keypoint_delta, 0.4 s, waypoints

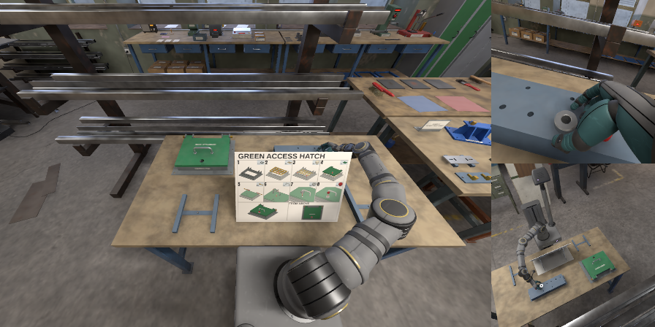R 382 610 601, -56 82 12, 18 -2 98, 30, tips 12 10 104, 12 69 105, 5 36 62. Base. Head 0 49. Camera 677, 0 75 66, 100 0 0

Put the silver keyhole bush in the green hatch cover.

R499498503501499499498501491t500500500i500499500m500500500 B500500500 E499500
